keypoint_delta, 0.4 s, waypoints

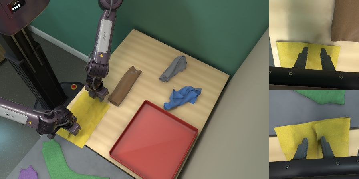R -284 1139 390, -1 100 1, -84 -1 54, 30. L -168 1120 565, -4 100 0, 85 3 -53, 30. Base. Camera 1957, 2 88 48, 100 -2 0

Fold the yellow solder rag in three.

R541491475506499497498500502 L530500475511498498503501502 B500500500
